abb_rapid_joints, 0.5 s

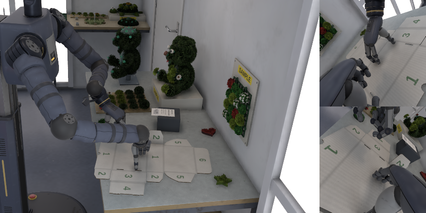R joints 46 43 -68 77 100 -56 -74, 506 -183 16, 2 3 -100, 2 100 3, 94, tips 15 -8 124, 21 101 125, 4 101 125, -12 102 122, -28 100 104. L joints 40 18 -84 113 4 -78 66, 402 -64 71, 9 -5 -99, -91 41 -10, 29, tips 16 -16 107, 16 -78 108, 6 -43 74, -10 -40 66, -22 -39 60. Torso joints 771. Base. Camera 544 -1702 1038, 2 89 -45, 100 1 7
T_ROB_R: MoveAbsJ [46.3,42.8,-68.2,77.0,100.0,-56.3,-74.1], vmax, fine, tool0;
T_ROB_R: g_MoveTo 93.9;
T_ROB_R: Set_thumb [14.8,-7.6,124.1];
T_ROB_R: Set_index [20.7,101.3,125.3];
T_ROB_R: Set_middle [3.9,101.4,125.4];
T_ROB_R: Set_ring [-12.4,102.0,121.7];
T_ROB_R: Set_little [-27.7,100.5,104.4];
T_ROB_L: MoveAbsJ [40.4,18.4,-84.0,112.9,3.8,-78.2,66.3], vmax, fine, tool0;
T_ROB_L: g_MoveTo 29.2;
T_ROB_L: Set_thumb [15.8,-16.4,107.0];
T_ROB_L: Set_index [16.2,-77.8,107.7];
T_ROB_L: Set_middle [6.2,-43.4,74.4];
T_ROB_L: Set_ring [-9.7,-40.1,66.3];
T_ROB_L: Set_little [-21.7,-39.2,59.9];
Set_torso [771.0];
Set_base [0.0,0.0,0.0];

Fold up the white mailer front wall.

T_ROB_R: MoveAbsJ [46.4,41.1,-69.7,74.5,98.0,-56.2,-73.1], vmax, fine, tool0;
T_ROB_R: g_MoveTo 91.3;
T_ROB_R: Set_thumb [16.8,-4.6,125.1];
T_ROB_R: Set_index [20.8,101.2,125.3];
T_ROB_R: Set_middle [0.2,101.5,127.4];
T_ROB_R: Set_ring [-12.4,102.7,121.7];
T_ROB_R: Set_little [-28.0,101.8,104.1];
T_ROB_L: MoveAbsJ [30.0,9.5,-87.3,107.3,-10.1,-90.8,78.2], vmax, fine, tool0;
T_ROB_L: g_MoveTo 29.1;
T_ROB_L: Set_thumb [15.8,-16.6,107.0];
T_ROB_L: Set_index [16.1,-77.3,107.8];
T_ROB_L: Set_middle [6.3,-43.5,74.0];
T_ROB_L: Set_ring [-9.8,-40.1,65.9];
T_ROB_L: Set_little [-21.0,-39.3,59.8];
Set_torso [770.2];
